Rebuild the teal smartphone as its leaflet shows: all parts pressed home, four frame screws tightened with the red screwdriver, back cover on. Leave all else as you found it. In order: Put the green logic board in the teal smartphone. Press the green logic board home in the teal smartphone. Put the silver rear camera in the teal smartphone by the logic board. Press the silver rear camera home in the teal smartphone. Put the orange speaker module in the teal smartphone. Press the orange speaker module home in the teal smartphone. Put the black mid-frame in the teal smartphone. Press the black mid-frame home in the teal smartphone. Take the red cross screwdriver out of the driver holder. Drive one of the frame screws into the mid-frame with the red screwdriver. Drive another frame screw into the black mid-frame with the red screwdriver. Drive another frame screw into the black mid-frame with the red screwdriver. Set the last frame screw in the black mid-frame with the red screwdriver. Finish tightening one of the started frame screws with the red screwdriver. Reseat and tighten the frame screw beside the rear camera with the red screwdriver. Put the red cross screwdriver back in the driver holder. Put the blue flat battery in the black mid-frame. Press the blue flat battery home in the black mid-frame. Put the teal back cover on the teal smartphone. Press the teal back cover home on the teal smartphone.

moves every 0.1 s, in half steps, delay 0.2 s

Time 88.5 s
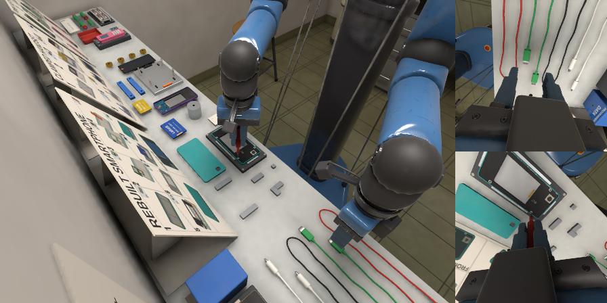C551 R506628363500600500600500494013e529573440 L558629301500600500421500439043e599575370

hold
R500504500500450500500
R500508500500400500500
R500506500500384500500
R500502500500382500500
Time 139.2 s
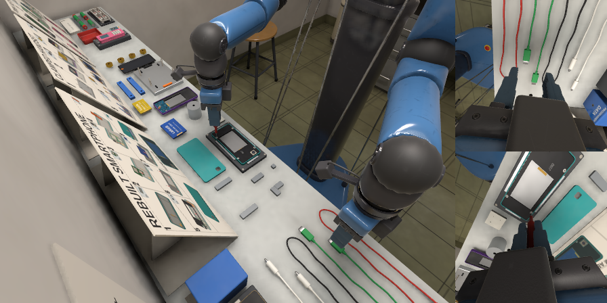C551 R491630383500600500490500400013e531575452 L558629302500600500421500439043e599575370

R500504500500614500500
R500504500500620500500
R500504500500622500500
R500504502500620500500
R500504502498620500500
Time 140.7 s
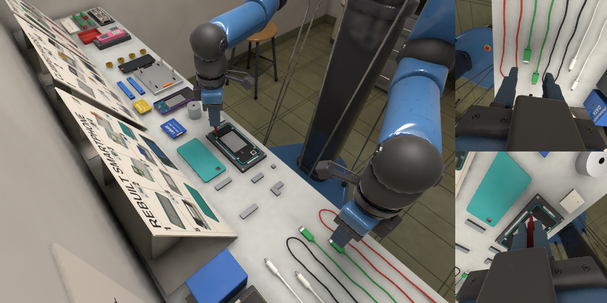C551 R491630383500600500521500598013e531575452 L558629302500600500421500439043e599575370

R500504500500620500500
R500504500498620500500
R500504500498620502500
R500504500500620500500
R500502500500612500500
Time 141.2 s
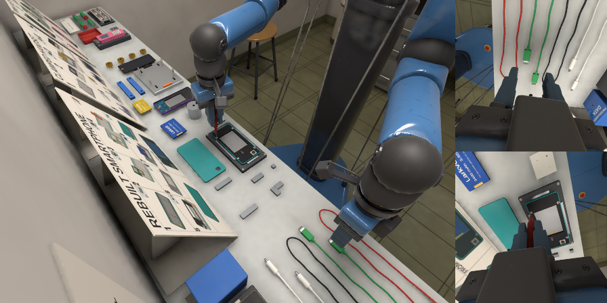C551 R491630383500600500597500523013e531575452 L558629302500600500421500439043e599575370

R500494500500570500500
R500486500
hold
R502496502500502500500
hold
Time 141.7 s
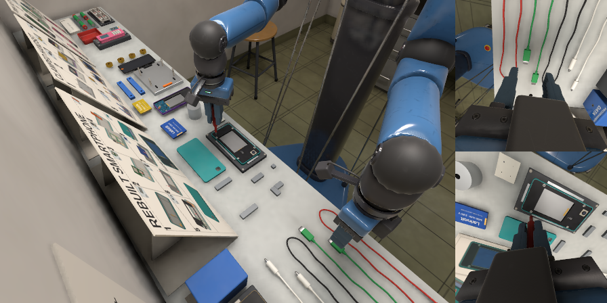C551 R491628383500600500596500471013e531575452 L558629301500600500421500439043e599575370

hold
R500504500500450500500
R500508498500400500500
R500506500500384500500
R500500500500382500500
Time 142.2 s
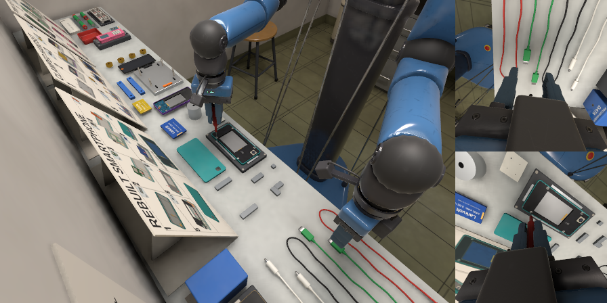C551 R491629383500600500600500507013e531575452 L558629302500600500421500439043e599575370

R500500500500382500500
R500500500500384500500
R500498500500384500500
R500498500500382500500
R500500500500382500500
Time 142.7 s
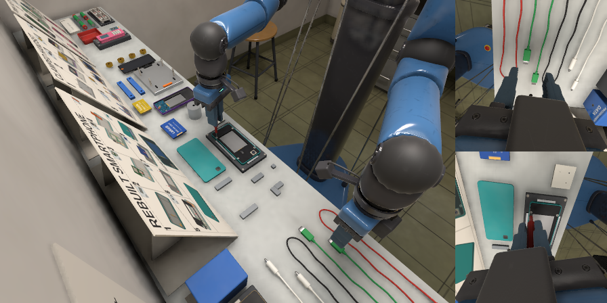C551 R491629383500600500527500596013e531575452 L558629302500600500421500439043e599575370

R500500500500382500500
R500500500500382500500
R500500500500384500500
R500500500500384500500
R500498500500382500500
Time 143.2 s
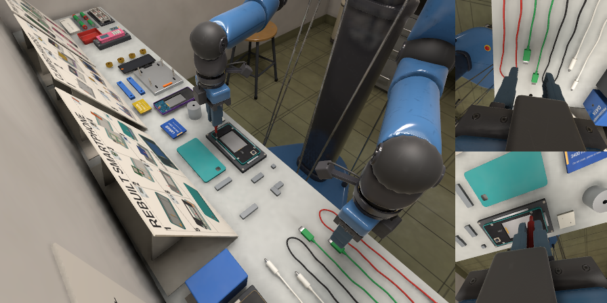C551 R491629383500600500432500574013e531575452 L558629302500600500421500439043e599575370

R500498500502382500500
R500500500502382500500
R500500500500382500500
R500498500500382500500
R500498502500384500500
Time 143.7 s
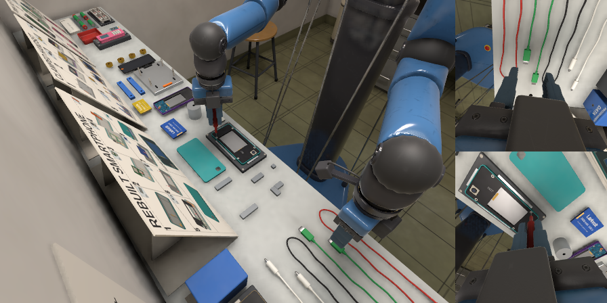C551 R491629383500600500404500471013e531575452 L558629302500600500421500439043e599575370

R500500500500384500500
R502500500500382500500
R500500500500390500500
R500504500500432500500
R500508500500486500500
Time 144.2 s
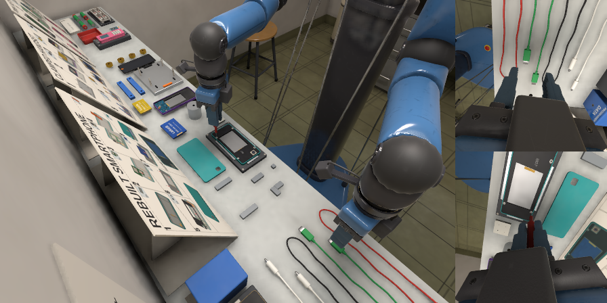C551 R491630383500600501489501401013e531575452 L558629302500600500421500439043e599575370

R500506500500546500500
R500504502498594500500
R500504502500616500500
R500504500500620500500
R500504500500620500500
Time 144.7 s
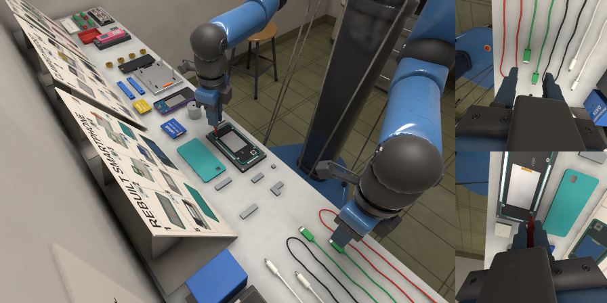C551 R491630383500600500439500421013e531575452 L558629302500600500421500439043e599575370

R500504500500620500500
R500504500500620500500
R500504500500620500500
R500504500500620500500
R500504500500620500500
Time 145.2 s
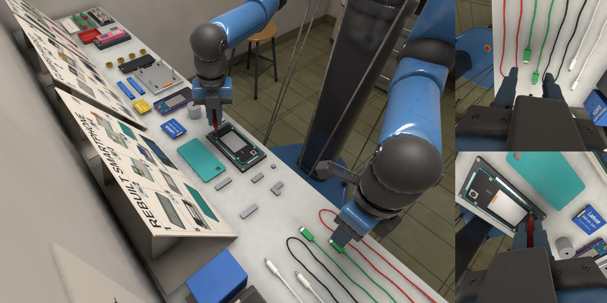C551 R491630383500600500402500521013e531575452 L558629302500600500421500439043e599575370

R500504500498620500500
R500502500498620500500
R500502500500620500500
R500504500500620500500
R500504500500618500500
